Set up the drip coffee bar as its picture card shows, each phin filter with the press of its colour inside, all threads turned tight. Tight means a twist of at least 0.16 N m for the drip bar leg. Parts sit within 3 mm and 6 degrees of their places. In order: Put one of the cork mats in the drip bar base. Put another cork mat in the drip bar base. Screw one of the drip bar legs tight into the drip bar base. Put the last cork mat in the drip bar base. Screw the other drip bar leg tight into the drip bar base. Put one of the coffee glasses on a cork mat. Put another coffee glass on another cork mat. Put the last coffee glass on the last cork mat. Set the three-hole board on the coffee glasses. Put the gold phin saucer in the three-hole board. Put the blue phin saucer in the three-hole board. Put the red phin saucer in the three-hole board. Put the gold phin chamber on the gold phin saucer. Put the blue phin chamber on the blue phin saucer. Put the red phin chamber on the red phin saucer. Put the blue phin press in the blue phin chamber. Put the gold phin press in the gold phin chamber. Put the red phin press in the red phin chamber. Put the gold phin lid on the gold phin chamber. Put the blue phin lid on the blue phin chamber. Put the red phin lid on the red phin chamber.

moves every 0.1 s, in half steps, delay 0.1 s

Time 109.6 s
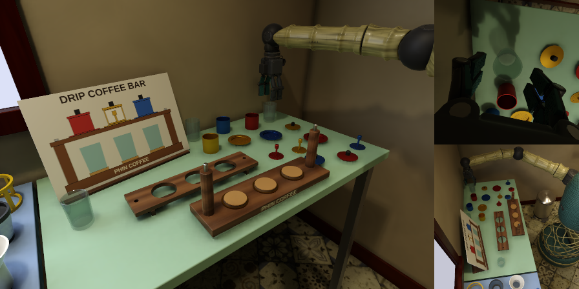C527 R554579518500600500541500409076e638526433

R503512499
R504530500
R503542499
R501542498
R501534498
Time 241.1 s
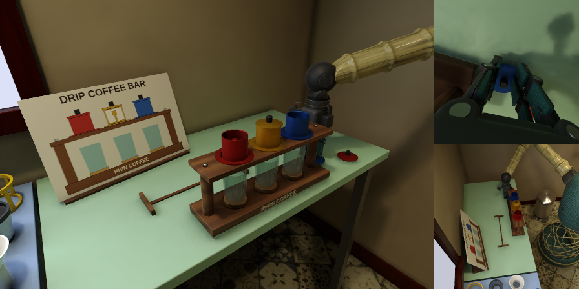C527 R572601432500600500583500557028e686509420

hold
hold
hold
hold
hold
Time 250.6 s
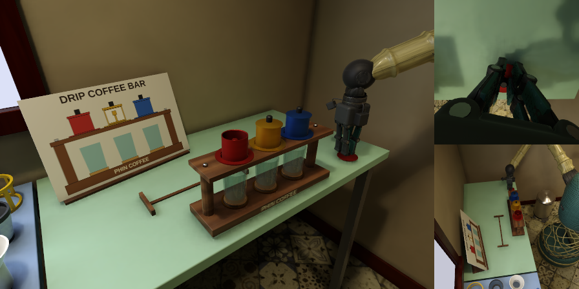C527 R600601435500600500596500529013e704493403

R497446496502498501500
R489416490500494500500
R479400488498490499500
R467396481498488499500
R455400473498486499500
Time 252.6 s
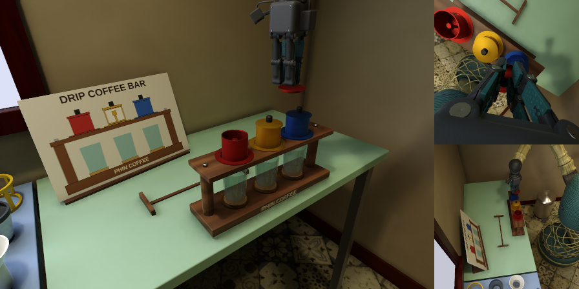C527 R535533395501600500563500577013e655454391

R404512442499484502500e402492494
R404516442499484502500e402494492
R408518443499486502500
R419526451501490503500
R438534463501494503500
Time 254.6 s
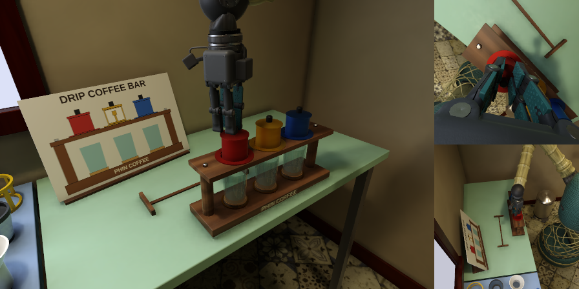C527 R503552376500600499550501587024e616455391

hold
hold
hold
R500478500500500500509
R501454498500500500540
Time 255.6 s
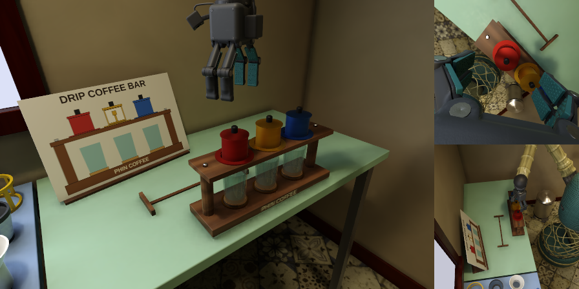C527 R507534374499600499550501587103e624450387

R512472495
R506488496
hold
hold
hold
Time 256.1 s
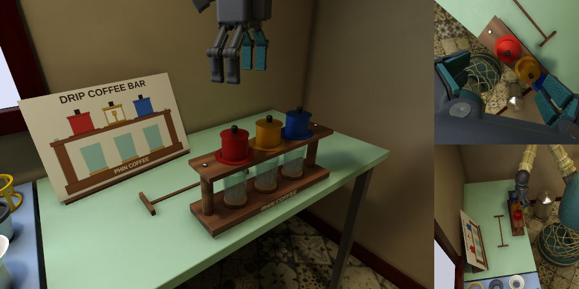C527 R510527373500600499550501587112e628448385

hold
hold
hold
hold
hold
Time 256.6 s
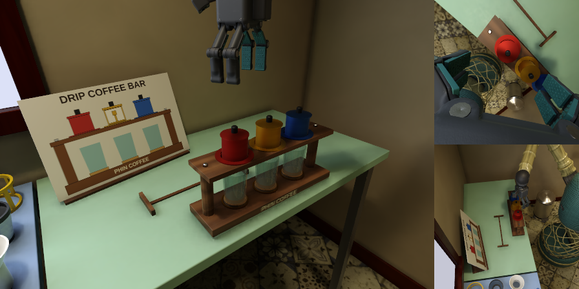C527 R510527373500600499550501587112e628448385

hold
hold
hold
hold
hold
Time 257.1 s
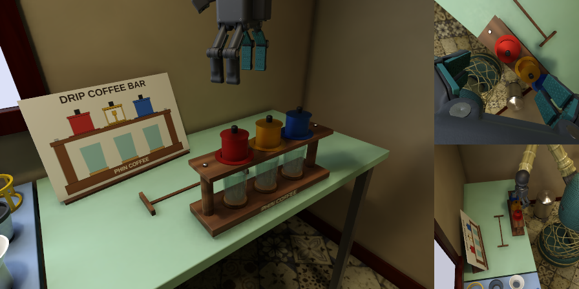C527 R510527373500600499550501587112e628448385

hold
hold
hold
hold
hold
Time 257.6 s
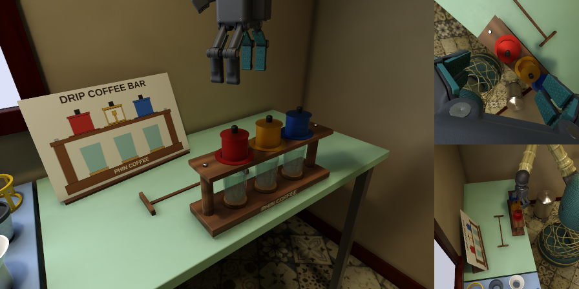C527 R510527373500600499550501587112e628448385

done
